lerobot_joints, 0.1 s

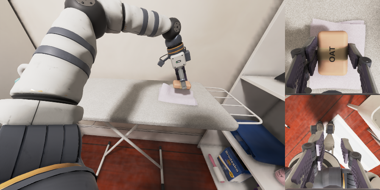R joints 169 29 87 91 -37 -111 72, 277 -113 1126, 0 1 -100, 0 -100 -1, 30. L joints 165 37 30 79 -35 -61 -39, 539 266 958, 30 -27 -92, -77 -63 -7, 54. Torso joints 383. Camera 119 68 1161, 53 64 -55, 77 -64 0
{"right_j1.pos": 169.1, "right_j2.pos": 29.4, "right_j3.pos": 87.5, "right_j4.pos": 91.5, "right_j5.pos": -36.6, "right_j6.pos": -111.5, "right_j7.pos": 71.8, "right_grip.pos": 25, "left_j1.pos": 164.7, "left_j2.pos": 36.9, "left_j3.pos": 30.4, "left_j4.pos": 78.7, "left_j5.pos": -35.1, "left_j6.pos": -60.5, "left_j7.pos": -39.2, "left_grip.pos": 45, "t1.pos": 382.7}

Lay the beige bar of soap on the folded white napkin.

{"right_j1.pos": 169.1, "right_j2.pos": 29.5, "right_j3.pos": 87.5, "right_j4.pos": 91.5, "right_j5.pos": -36.6, "right_j6.pos": -111.5, "right_j7.pos": 71.8, "right_grip.pos": 25, "left_j1.pos": 165.6, "left_j2.pos": 40.4, "left_j3.pos": 28.7, "left_j4.pos": 79.2, "left_j5.pos": -36.3, "left_j6.pos": -61.6, "left_j7.pos": -42.4, "left_grip.pos": 35, "t1.pos": 382.7}
